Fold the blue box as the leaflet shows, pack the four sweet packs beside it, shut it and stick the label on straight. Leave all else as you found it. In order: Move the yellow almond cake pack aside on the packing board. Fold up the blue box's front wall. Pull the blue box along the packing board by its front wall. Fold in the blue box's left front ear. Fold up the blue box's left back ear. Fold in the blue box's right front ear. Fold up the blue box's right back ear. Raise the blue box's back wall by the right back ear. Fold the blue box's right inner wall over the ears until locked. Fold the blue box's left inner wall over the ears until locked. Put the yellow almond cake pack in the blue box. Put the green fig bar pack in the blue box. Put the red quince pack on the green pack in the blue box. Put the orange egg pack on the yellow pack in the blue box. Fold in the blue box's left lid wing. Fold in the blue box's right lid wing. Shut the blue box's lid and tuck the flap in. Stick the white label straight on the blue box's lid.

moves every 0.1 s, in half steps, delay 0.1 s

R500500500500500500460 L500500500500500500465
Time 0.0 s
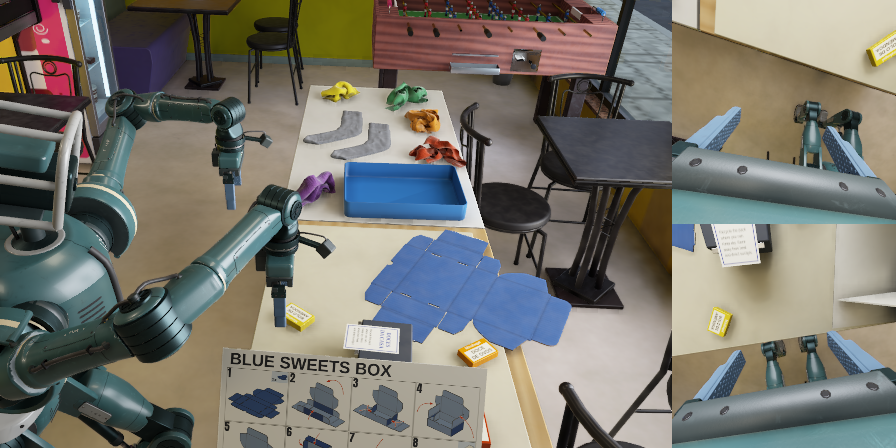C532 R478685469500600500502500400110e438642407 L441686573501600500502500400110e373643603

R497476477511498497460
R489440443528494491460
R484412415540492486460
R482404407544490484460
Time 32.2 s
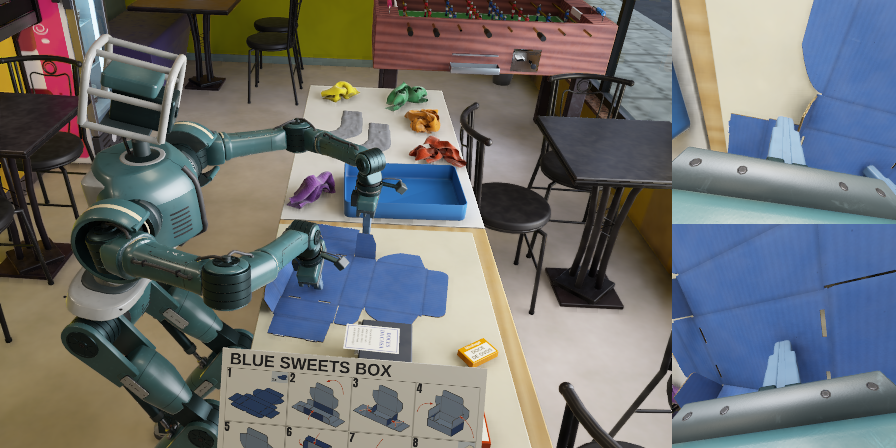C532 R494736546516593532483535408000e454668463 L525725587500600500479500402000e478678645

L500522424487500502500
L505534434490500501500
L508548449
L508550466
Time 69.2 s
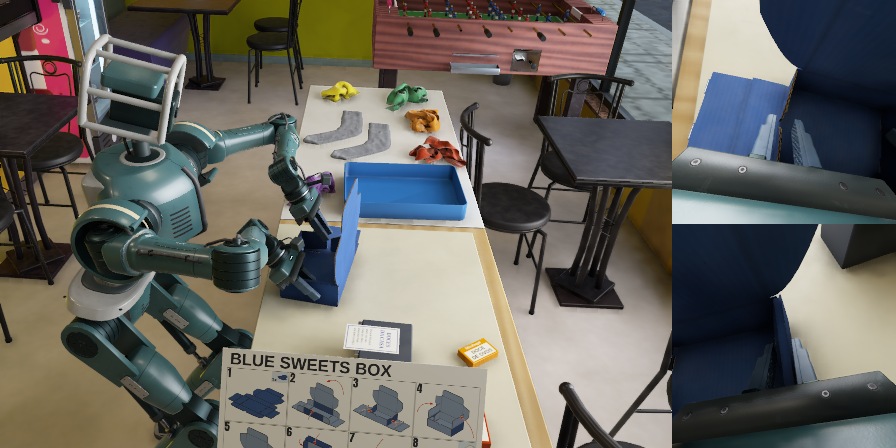C532 R495731533571569487480503402022e458664471 L499722587553584488478500403022e464681669

L544498589509500544496
L551524600508500543500
L543538603510500543497
L529554602511500541500
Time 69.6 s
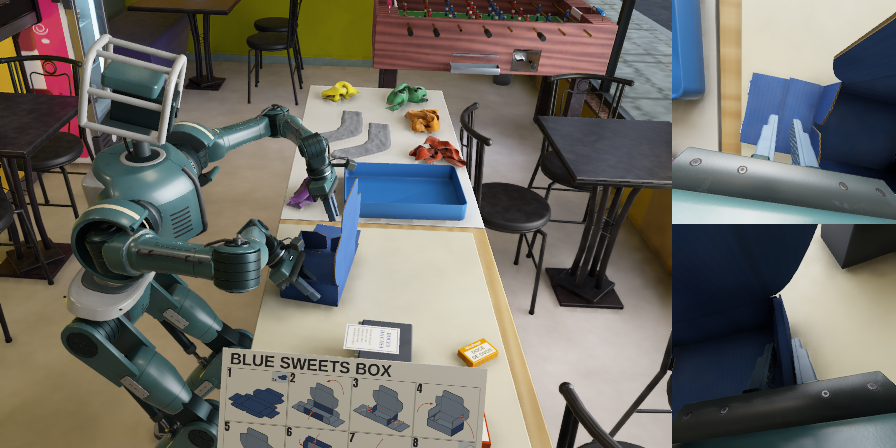C532 R495731533571569487480503402022e458665471 L505720605525597494478499402018e458678674

L518560593509500537497
L509544558505500524500
L504518521502500508497
hold
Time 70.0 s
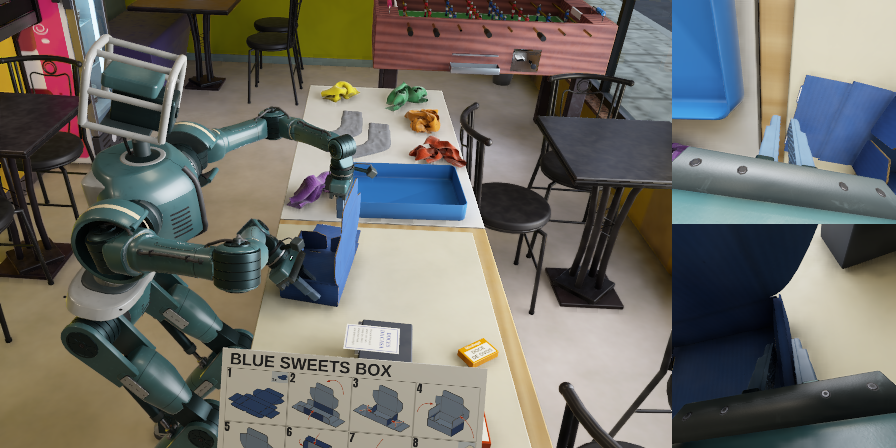C532 R495731533571569487480503402022e458665471 L509730623501600499478499402012e456681676

L504502498502500501497
hold
hold
hold
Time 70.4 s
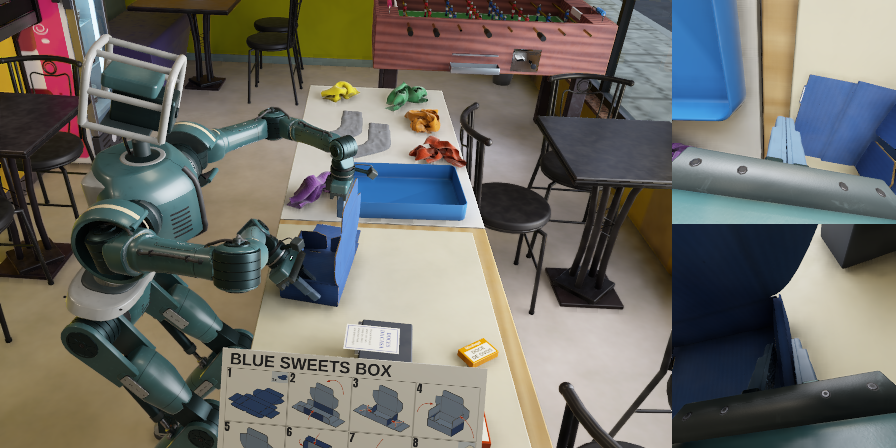C532 R495731533571569487480503402022e458665471 L509730623500600500478500402000e456681676

hold
L506502497
hold
L506502497
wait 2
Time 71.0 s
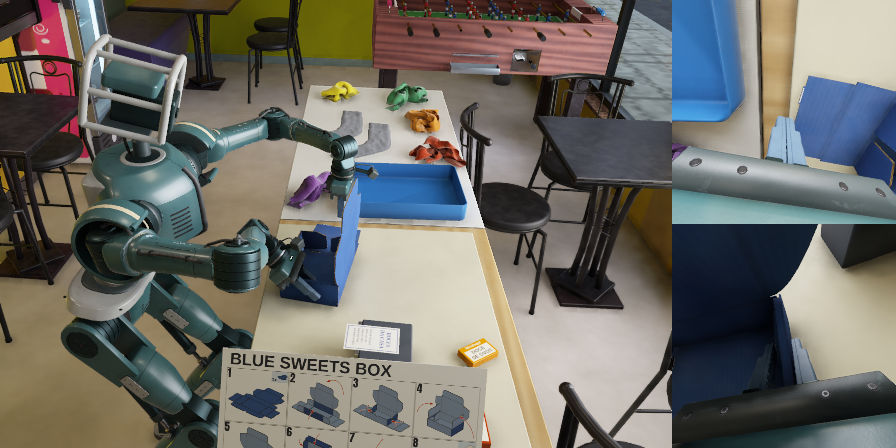C532 R495731533571569487480503402022e458665471 L510730623500600500478500402000e457681676

hold
R504530484
R502520485
R502508485
R501500487
R501498489
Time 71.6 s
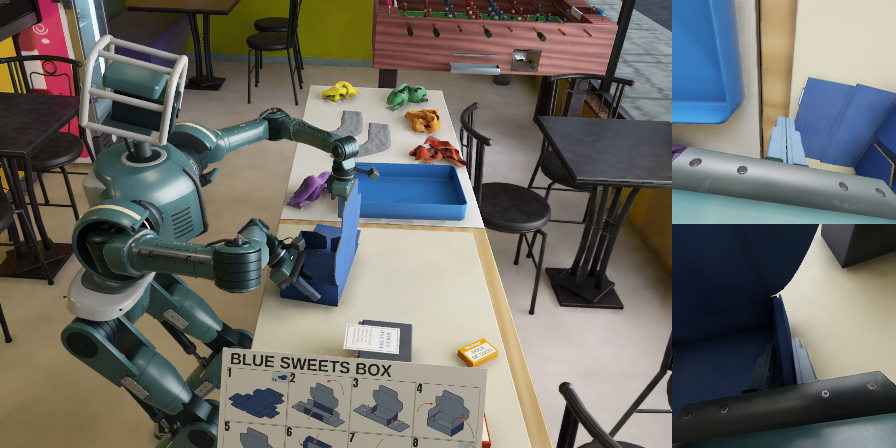C532 R495731533569571486479501402022e458664471 L510730623500600500478500402000e457681676

hold
hold
hold
hold
hold
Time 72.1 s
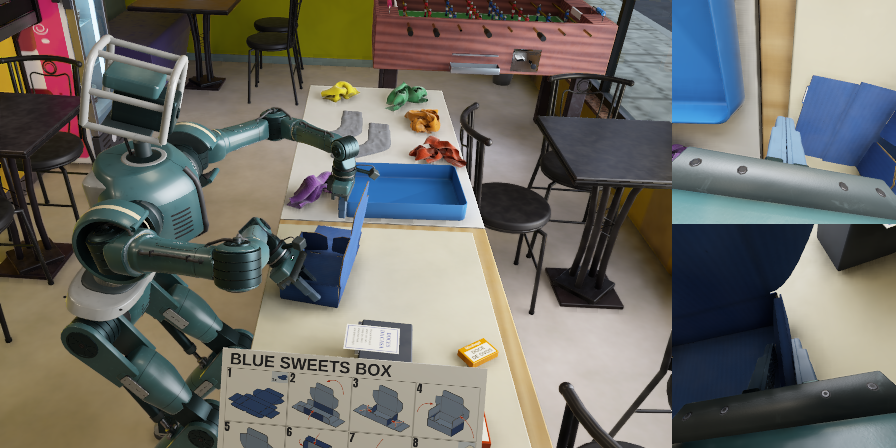C532 R495731532569571485479500402022e458663471 L510730623500600500478500402000e457681676

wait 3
R501506498 L500502500
R502528497
R503548495
R503552495
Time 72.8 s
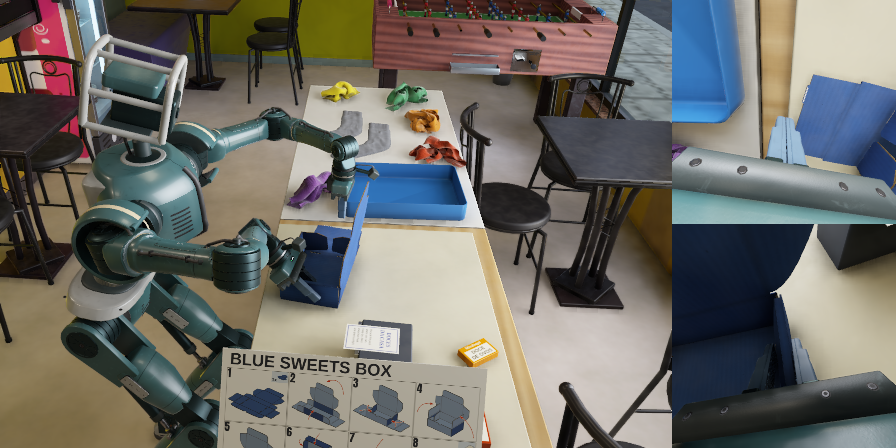C532 R495731532570570485479501402022e458664471 L509730623500600500478500402000e457681676

hold
hold
hold
L504502500
hold
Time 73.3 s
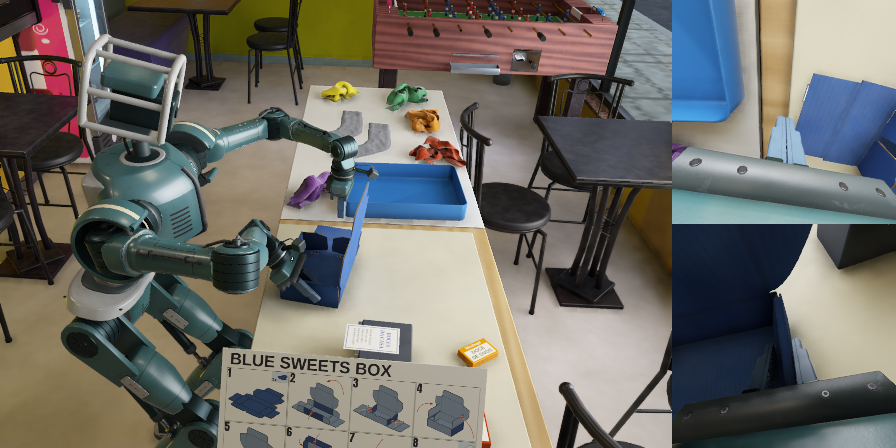C532 R495732532570570486479501402022e458665471 L509730623500600500478500402000e457681676

R502548492 L506496494498500499500
R503538490 L505466466493502496500e511482493
R501526487497502501500 L505436434489504491500
R500516484 L501430406484504491500
R500506484 L492444392482502495500
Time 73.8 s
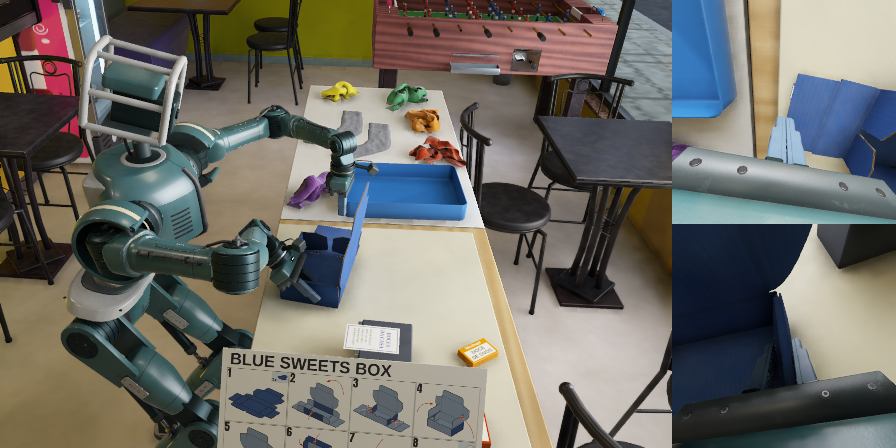C532 R495732532569571486479501402022e458665471 L510723617503600495477496403000e458679674

R500504484496502500500 L483470384481502501500
L476490380482502503500
R500504496 L472502380481502505500
L470504379481502505500e538504450
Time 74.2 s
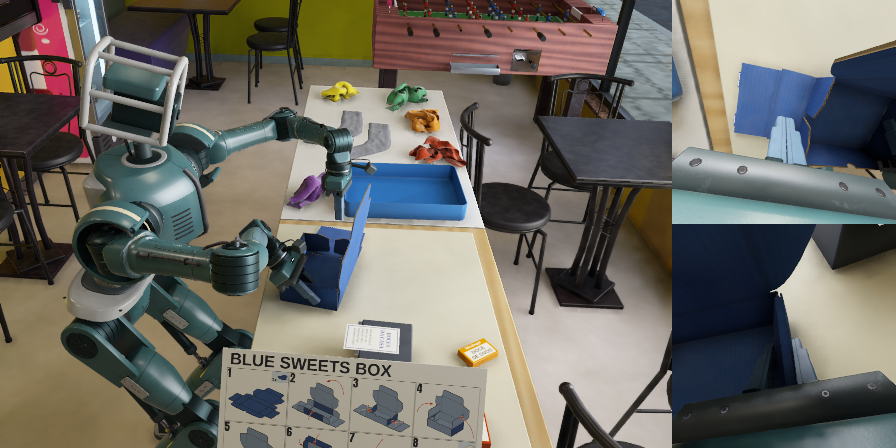C532 R495732530568571484477500403022e457664470 L507716593504598483475484404000e466678666

L471504377479502504500
L472510383482500503500
L475538398485500503500
L482564418489500503500
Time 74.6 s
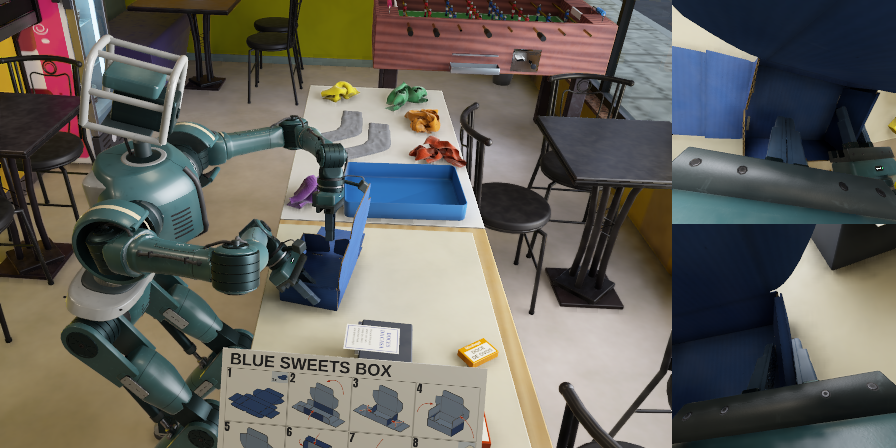C532 R495732530568571484477500403022e457664470 L500717568501595470475471408000e474680654

L489582447
L494584474497500501500
L498572492
L501558498e494522506
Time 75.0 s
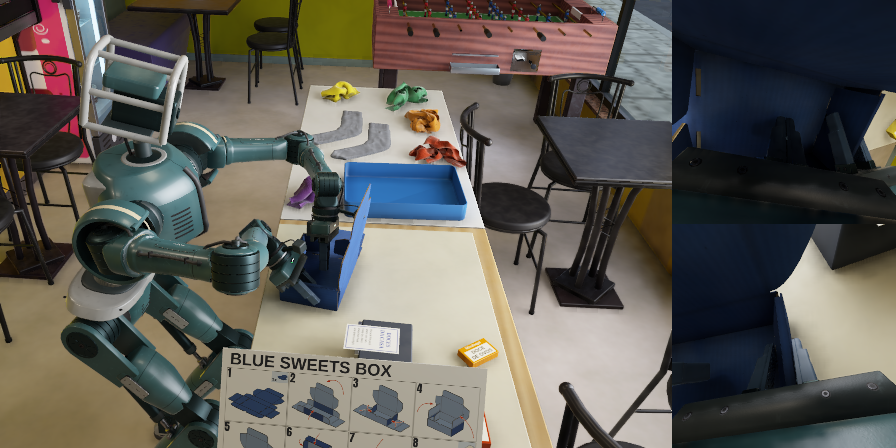C532 R495732530568572484477500403022e457664470 L497731556499594465475466409000e477688647

L502532501
L502526501
hold
hold
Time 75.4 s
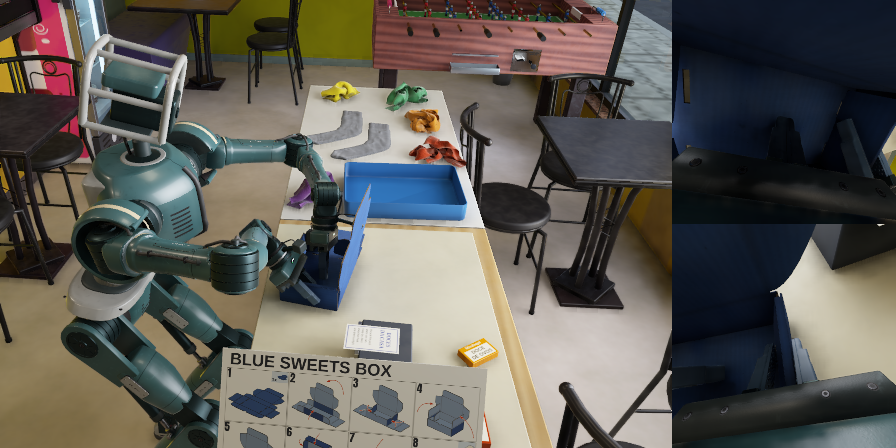C532 R495732530568572484477500403022e457664470 L497736556500593464475465410000e476690648

R501502494499502497510 L503530499
R500500488499506497504 L503536499
R499498486
R500494484
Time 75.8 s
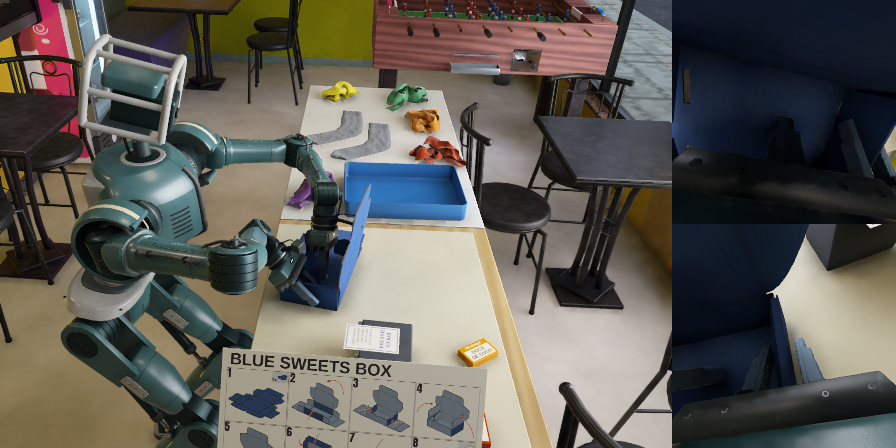C532 R494731529568571483475500403028e457664470 L497736556500593464475465410000e476690648

R498488478
R498486476
R498488478 L502536501
R499490481
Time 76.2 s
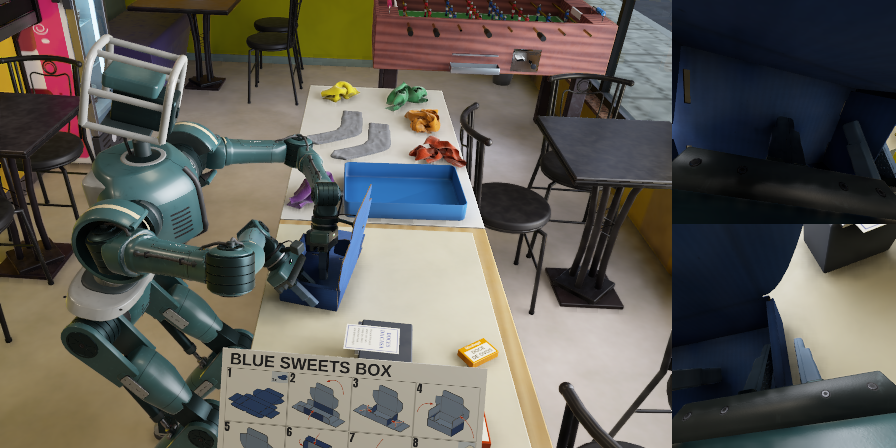C532 R494730527568571483475501403028e456663467 L497736556500593463475464410000e476690648

hold
R501490487
hold
hold
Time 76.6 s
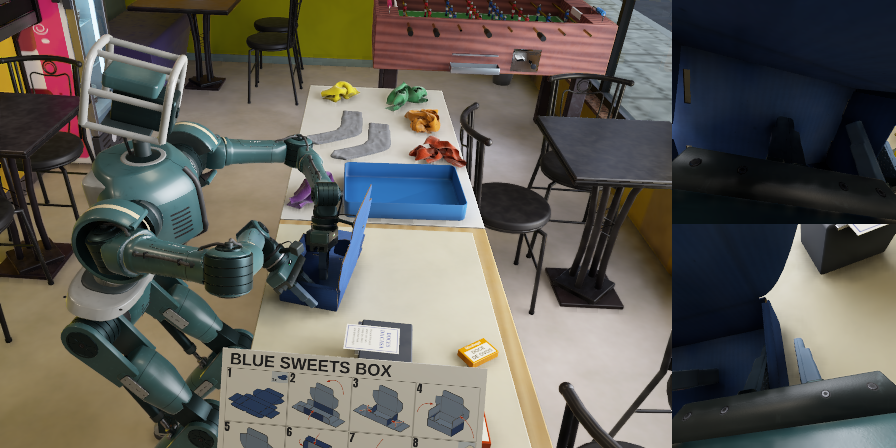C532 R494730526568571483475500403028e455663466 L497736556500593463475464410000e476690648

hold
R502492492
R503494495
R504498500501502498472
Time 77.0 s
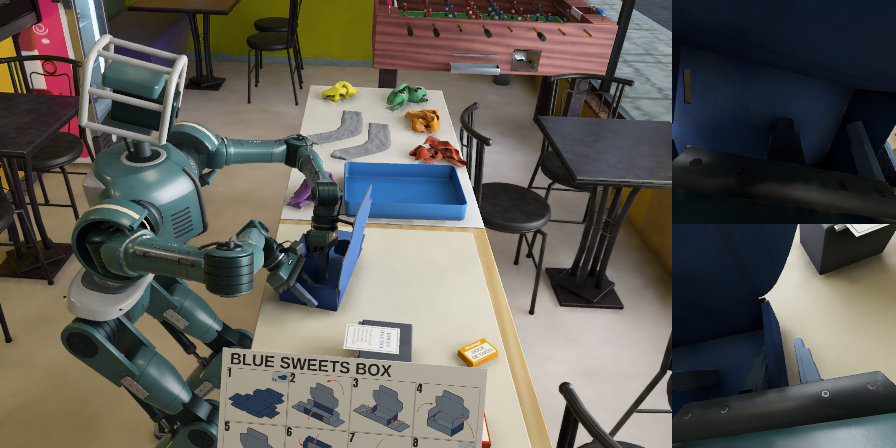C532 R494730526568571482474500403027e455663467 L497736556500593463475464410000e476690648

R505500507
R506502510
R503504502
R502504497
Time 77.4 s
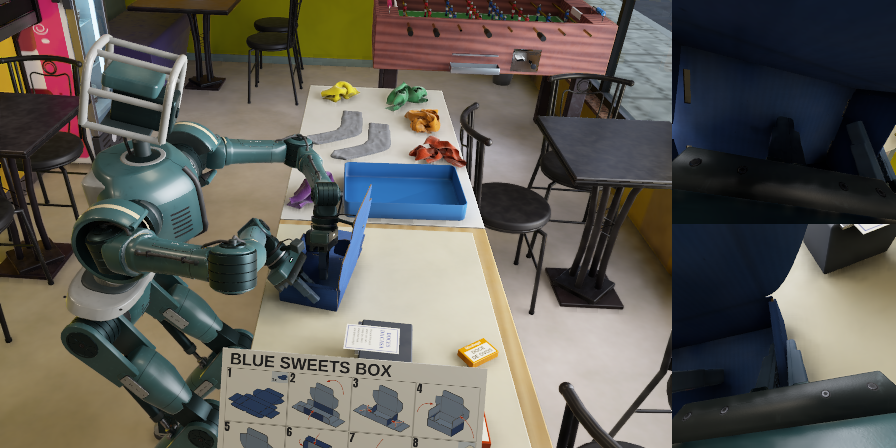C532 R494730528568571481474500404009e457663469 L497736556500593463475464410000e476690648

R502504497500500500500
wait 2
R502512497500500500509
R501522494
R504536493
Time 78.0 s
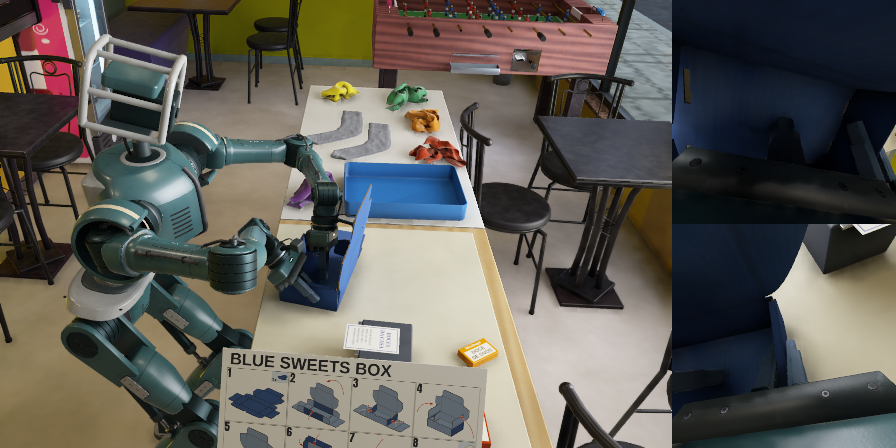C532 R494730528568570481474500404009e457664469 L497736556500593463475465410000e476690648

R505550491
R504548493501498503509
L502536501503500502500
hold
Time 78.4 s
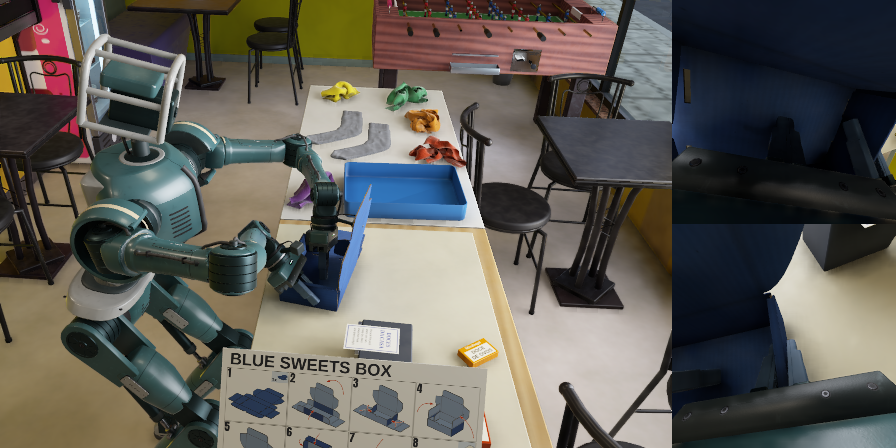C532 R494732528568571481473500404010e457665469 L497736556500593463475465410000e476690648

hold
R505532491499500497490 L506490506503502502500
R505526491 L509444512504504500500
L515408527505504499500
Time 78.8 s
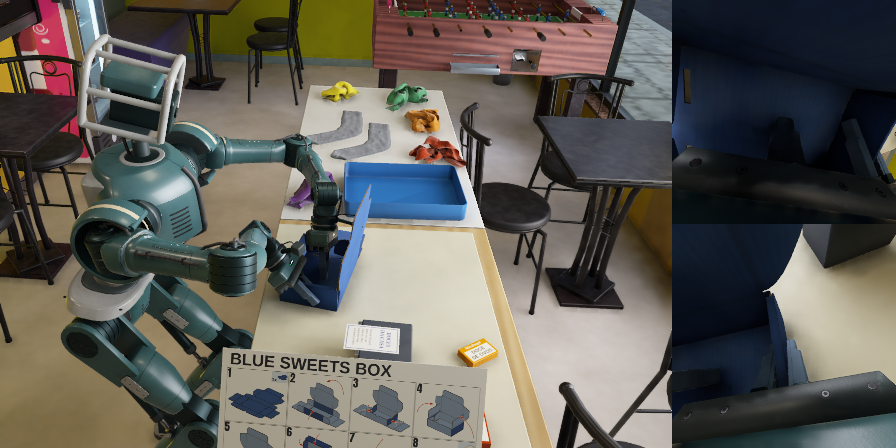C532 R494732528567572482473500404009e457665469 L498734556499593464474465410000e476688648

L518400540506504497500
L527436570512502495500e485452538
L531474598518500492500
L533496616521498491500
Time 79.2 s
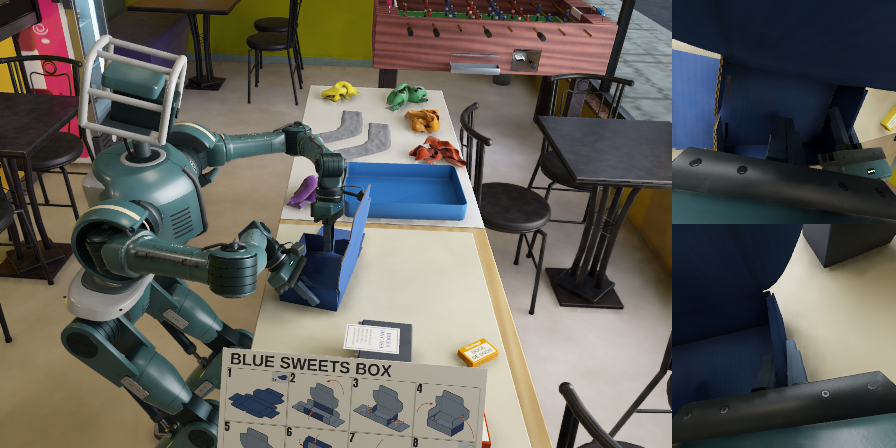C532 R494732528567572482473501404009e457665468 L501718565501595468472470409000e475681651

L535502617521498491500
L535506617518498492500
L534512614517498494500
L530526609511498501500
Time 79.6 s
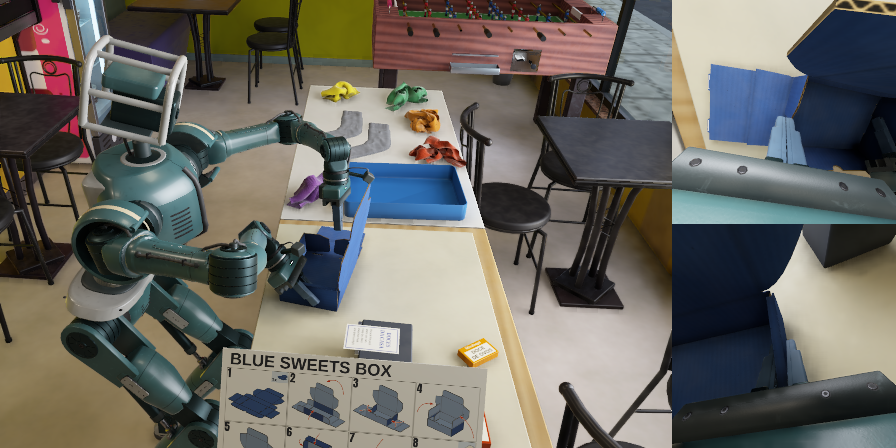C532 R494732528567572482474501404009e457665468 L508718592508598483471486405000e466678666

L525544602505500512500e462510543
L521558597498500520500e467516534
L518558586493500521500e474518525
L511542553494500515500e485510514
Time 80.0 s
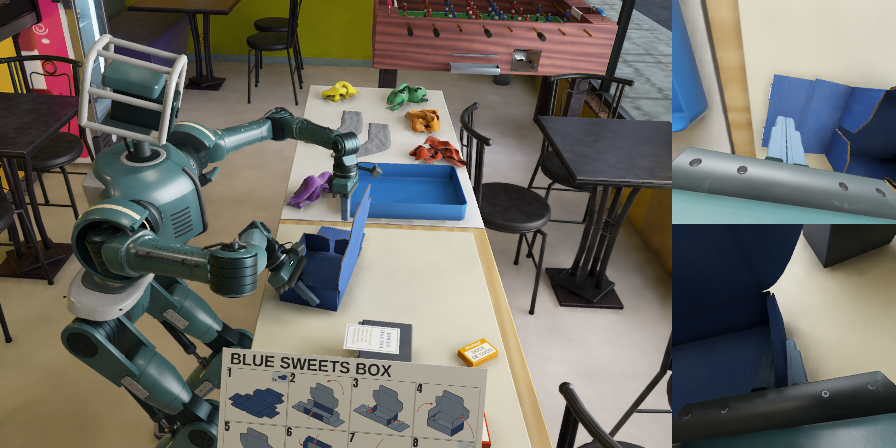C532 R494732528567572482474501404009e457665468 L513727613500599485473485405000e459681674

L505518519e495504504
R504524493498500496500
hold
R504524493498500496500
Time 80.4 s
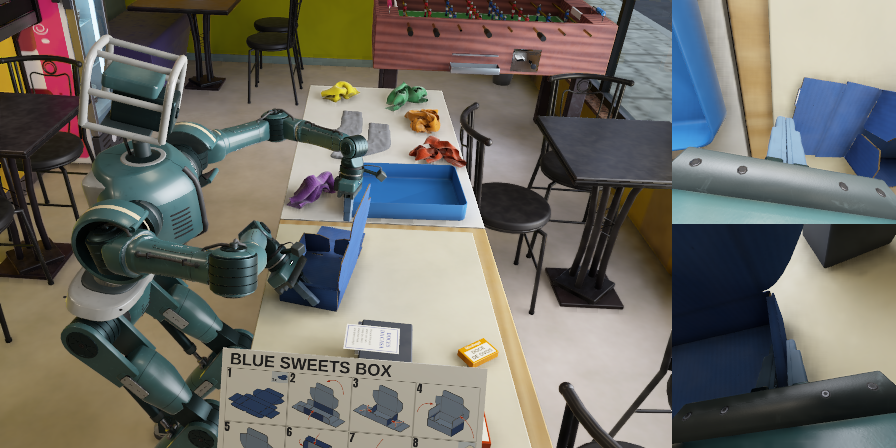C532 R494732528567572482474501404009e457665468 L514730618495598483473482405000e458682674

R504524493500500496500 L503512499497500501500
R504524493506500494500 L501524498495500501500
R506524494508500493500 L500532500494498503500
R506524494508500493500 L499530497494498503500
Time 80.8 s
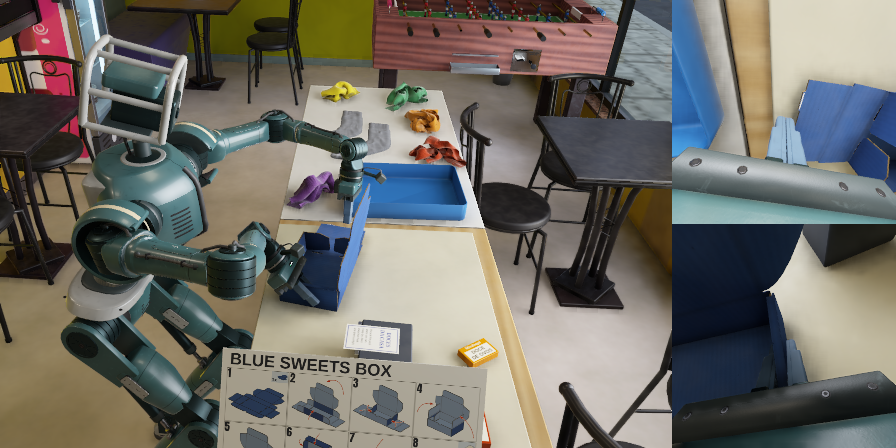C532 R494732528568572485474504404009e456665467 L513733618495598481474480406000e458683675

L497522482492498502500
L493510468492500502500
R505524496495500497500 L493494464492500502500
R505524496489500499500 L494482469
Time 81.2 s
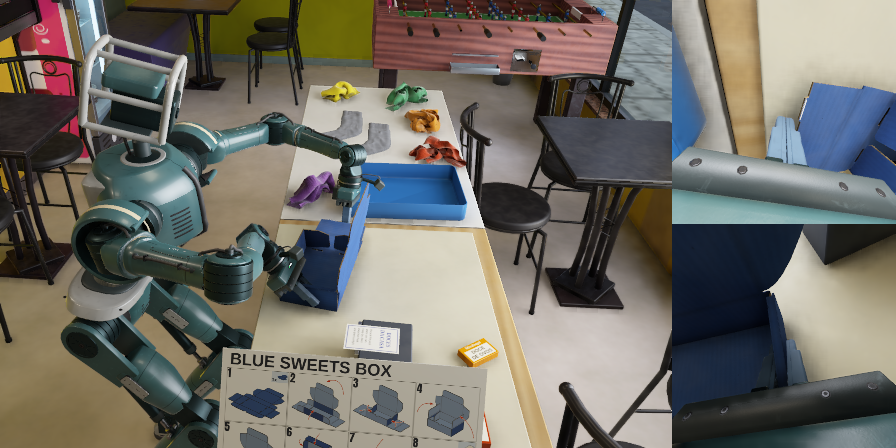C532 R494732528569572487474508404009e455666465 L512736614494597475475474407000e457685675

R505524496487500499500 L492474466
R505524496489500499500 L490474457
R506524494495500497500 L491476460
L494480469503500499540
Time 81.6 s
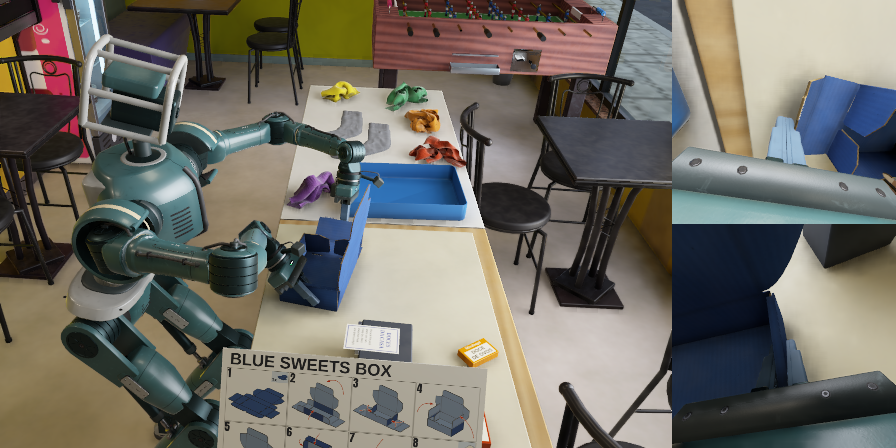C532 R494732528567572482474500404009e457665469 L511731608493596474475473407000e459684674

L499492486508500498540
L501502498513500498540
L502506501509500500540
hold
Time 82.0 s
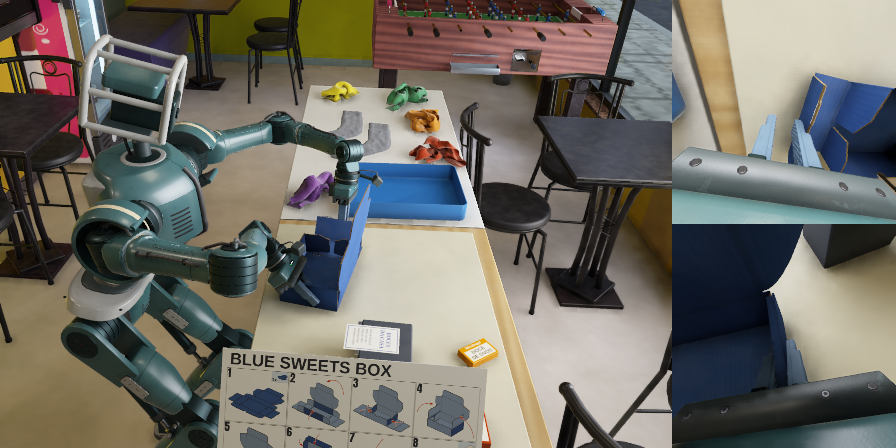C532 R494732528567572482474500404009e457665469 L510729606495598479475478406027e461683672

hold
hold
hold
L502504497
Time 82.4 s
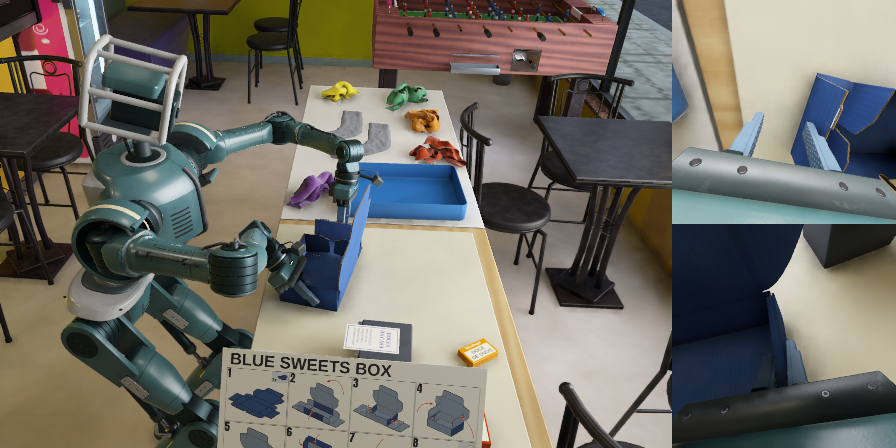C532 R494732528567572482474500404009e457665469 L510729607495598480475479405053e461683671

hold
R504526493 L503510499505500499500
L504524505516500496500
R504528493 L504540509526500494500
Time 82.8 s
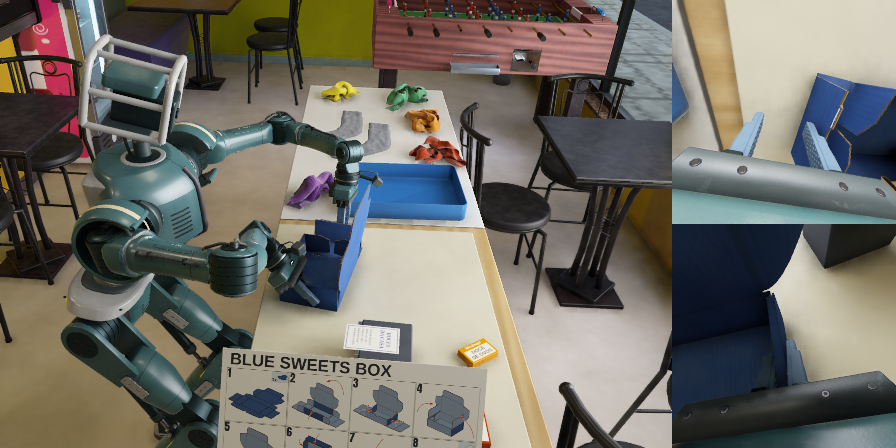C532 R494732528567572482474500404009e457665469 L510730607496599484475484405053e462683671

L506550510526500494500e511498488
L504544505519500495500e512500486
L500526491
L498506483
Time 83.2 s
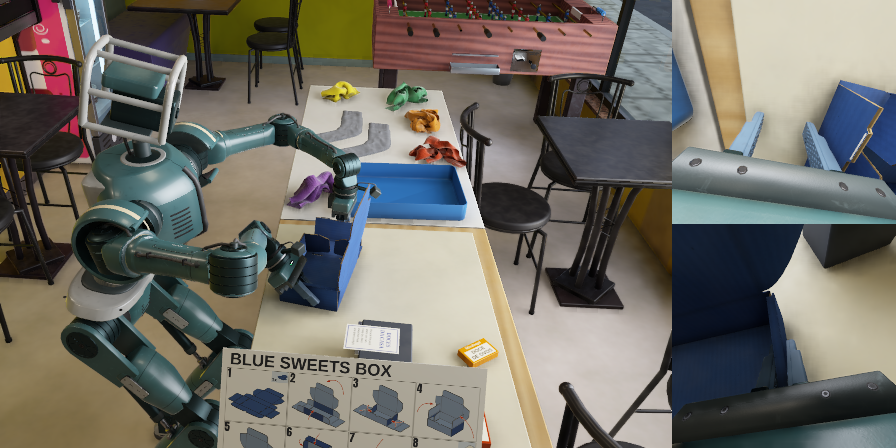C532 R494732528567572482474500404009e457665468 L511737608500600498474498403054e464683668

L496488479494502503500
L496470479488502505500
L496460479484500504500
L497460473476500505500
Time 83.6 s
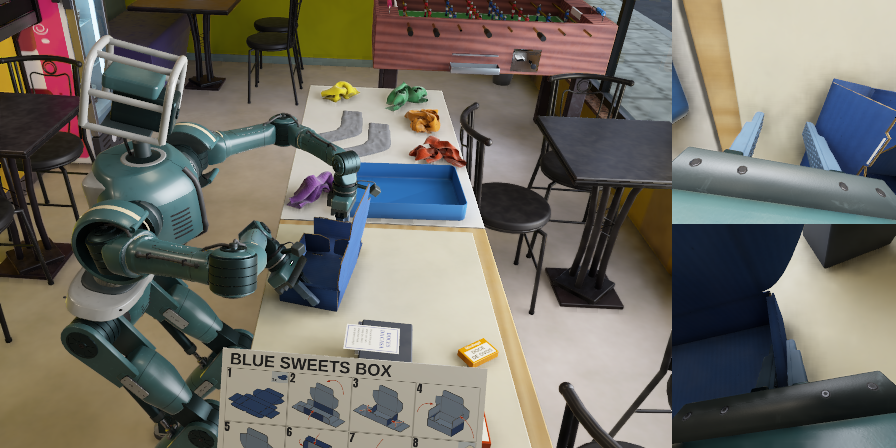C532 R494732528567572482474501404009e456665468 L510732605498600492474492404053e464682668

L496462466460502505500
L499468461447502504500
L501472457442502501500
L503474451441504494500
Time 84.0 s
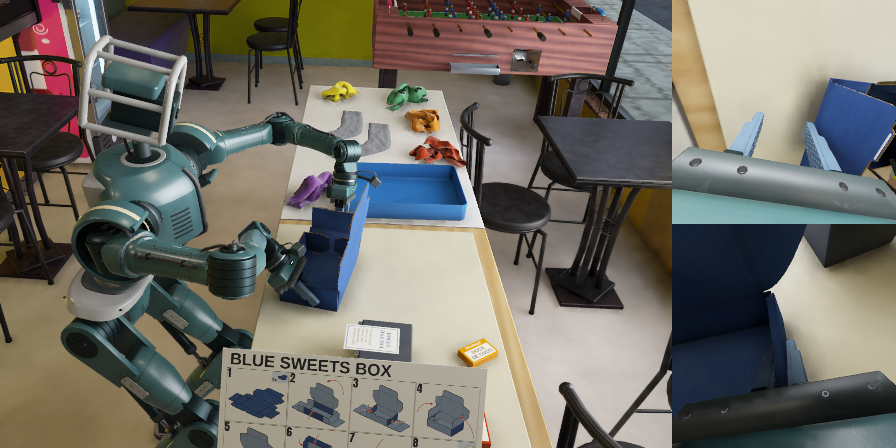C532 R494732528567572483474502404009e456665468 L509725598495592460473461412053e460684673

L503480442444506489500
L506486437453506482500
L508490433473502471500e494510503
L509494436495496460493
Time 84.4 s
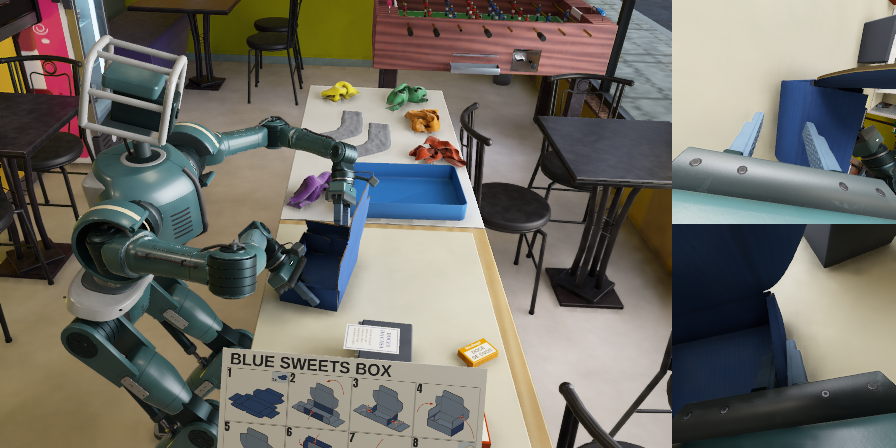C532 R494732528567572482474501403009e456665468 L509722585504575434463440429053e456689676

L506500441514490455500
L504514452526482455491
L499532474536474454500e523486481
L495544497538468453490e522494482
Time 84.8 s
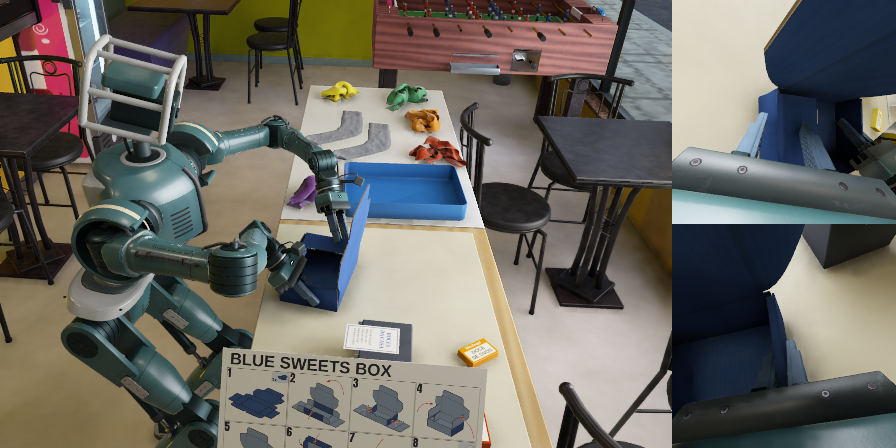C532 R494732528567572481473500404009e457665469 L509722577531577444455460420044e458687674

L498544508531470458500e520514477
L503542511523474464500e518530476
L505542507524474474500e530530460
L504540505528470484494
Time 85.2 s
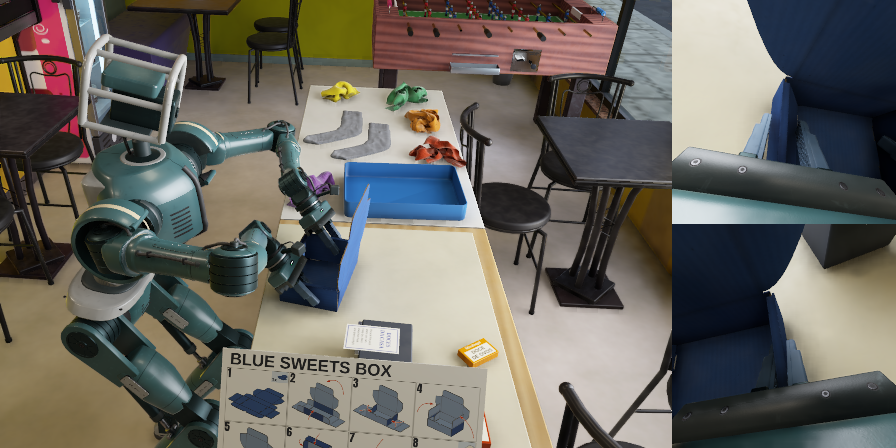C532 R494732528567572481473500404009e457665469 L508730577564571471467492406034e463690668

L504520505518480492500
L504502509505494499494
L507496516
L509490524502500501493
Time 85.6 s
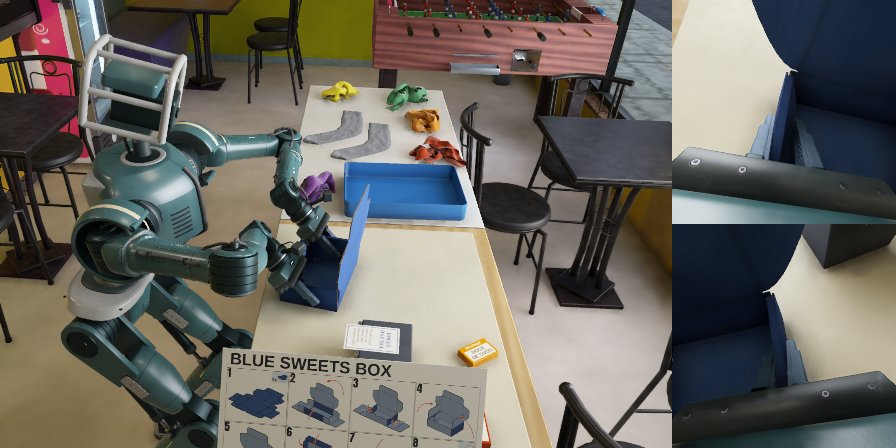C532 R494732528567572482474500404009e457665469 L508731577568571480473499404025e467691663

L512486528503498499500
L513488530
L515492527
L515498522504494498479
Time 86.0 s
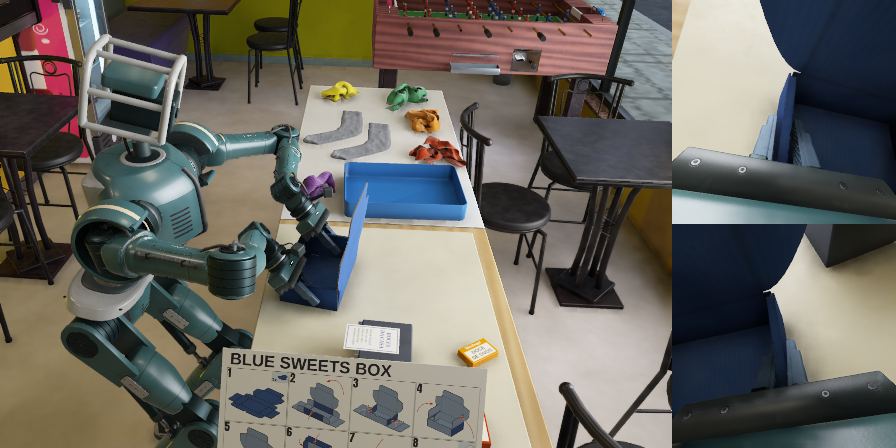C532 R494732528568572485475503403009e456665468 L508729579567571478472497404021e465690665

L514506515
L514512508
L512514507506494497500
L512512507
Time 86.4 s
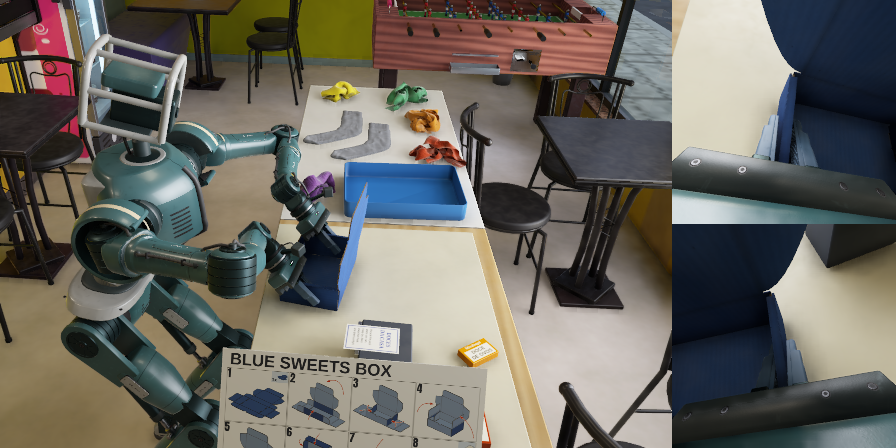C532 R494732528568572484475501403009e456665468 L508730579567571478472496404017e465690666

hold
hold
hold
R502528492492504498500 L508504509508494498510
R502528492488504498500 L505500512508492498506
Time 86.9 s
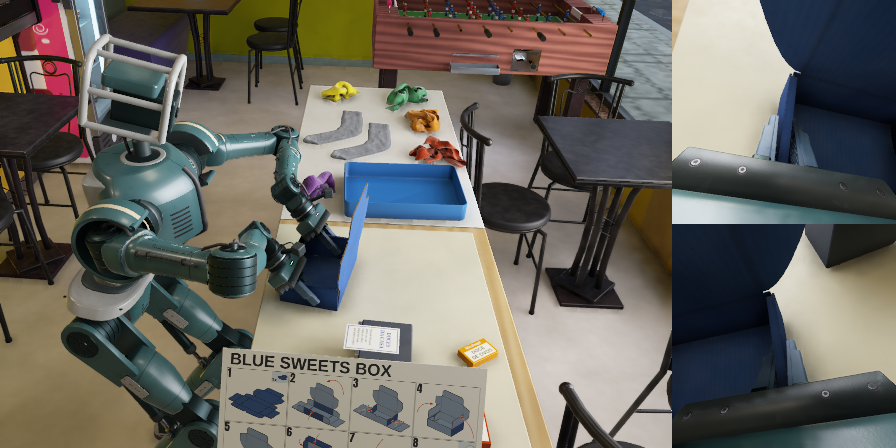C532 R494732528567572483475501403009e457665468 L508730579567571478472496404016e465691666

L504494516506492497500
R503528490492504498500 L505486519
L508484523
L509484524
